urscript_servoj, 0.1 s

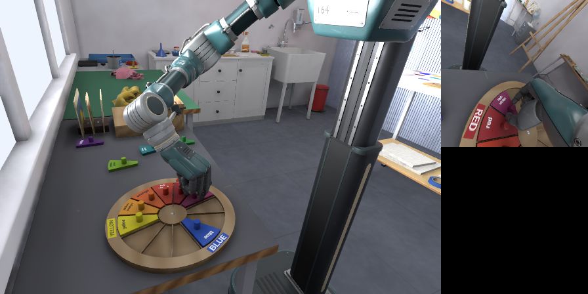R joints 41 28 -71 80 88 -78 -95, 394 -27 34, -3 0 -100, -72 70 2, 12, tips 16 28 125, 15 66 126, 6 44 72, -10 41 65, -22 39 58. Torso joints 842. Base. Camera 573 451 425, -40 -79 -46, -90 42 6
servoj([0.7235, 0.4912, -1.2359, 1.3912, 1.5423, -1.3699, -1.6597])
rq_move(224)
set_thumb([0.016, 0.028, 0.125])
set_index([0.015, 0.066, 0.126])
set_middle([0.006, 0.044, 0.072])
set_ring([-0.010, 0.041, 0.065])
set_little([-0.022, 0.039, 0.058])
set_torso([0.842])
set_base([0.000, 0.000, 0.0000])

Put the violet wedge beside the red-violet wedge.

servoj([0.7331, 0.5056, -1.2271, 1.4241, 1.5495, -1.3832, -1.6345])
set_thumb([0.016, 0.029, 0.125])
set_middle([0.006, 0.044, 0.073])
set_ring([-0.010, 0.041, 0.066])
set_little([-0.021, 0.039, 0.059])
